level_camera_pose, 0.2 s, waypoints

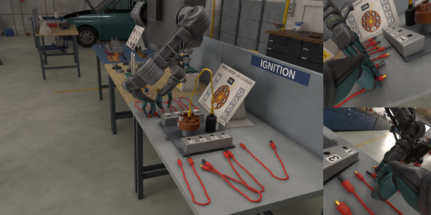R 34 652 1554, 6 99 -11, -89 0 -45, 28, tips 15 25 124, 21 68 125, 4 68 125, -13 69 121. L -61 684 1497, 6 99 -14, -90 -1 -43, 10, tips 15 -33 124, 20 -59 126, 4 -58 124, -12 -54 122. Base. Camera 1500, 1 39 92, 100 -2 0
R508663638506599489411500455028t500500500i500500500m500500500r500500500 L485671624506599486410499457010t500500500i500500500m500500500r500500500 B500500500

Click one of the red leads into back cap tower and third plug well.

L485671624506599485410499457000t502479493i500514495m500506498
